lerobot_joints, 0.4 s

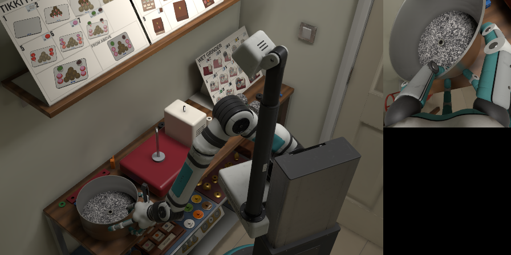R joints -93 36 118 -99 39 -35, 182 569 921, 60 46 -66, -51 -41 -75, 49, tips 0 4 138, 91 -26 143, 27 39 148, -27 39 149, -90 -26 144. Torso joints 701. Base. Camera -821 722 2286, 68 -28 -68, -37 -93 0
{"j1.pos": -93.4, "j2.pos": 35.6, "j3.pos": 118.2, "j4.pos": -98.9, "j5.pos": 38.9, "j6.pos": -35.3, "grip.pos": 31, "thumb_x.pos": 0.0, "thumb_y.pos": 3.5, "thumb_z.pos": 137.8, "index_x.pos": 90.6, "index_y.pos": -25.7, "index_z.pos": 143.3, "middle_x.pos": 27.0, "middle_y.pos": 38.6, "middle_z.pos": 148.0, "ring_x.pos": -27.0, "ring_y.pos": 38.9, "ring_z.pos": 148.8, "little_x.pos": -89.8, "little_y.pos": -26.2, "little_z.pos": 143.9, "t1.pos": 701.4, "forward.pos": 0.0, "left.pos": 0.0, "turn_left.pos": 0.0}

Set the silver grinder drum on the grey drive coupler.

{"j1.pos": -93.6, "j2.pos": 31.2, "j3.pos": 119.4, "j4.pos": -95.7, "j5.pos": 39.6, "j6.pos": -39.3, "grip.pos": 24, "thumb_x.pos": 0.0, "thumb_y.pos": 16.6, "thumb_z.pos": 127.1, "index_x.pos": 74.9, "index_y.pos": -26.1, "index_z.pos": 148.7, "middle_x.pos": 25.0, "middle_y.pos": 33.2, "middle_z.pos": 147.0, "ring_x.pos": -22.6, "ring_y.pos": 30.3, "ring_z.pos": 147.2, "little_x.pos": -73.0, "little_y.pos": -28.5, "little_z.pos": 148.7, "t1.pos": 701.8, "forward.pos": -0.1, "left.pos": -0.2, "turn_left.pos": 0.0}
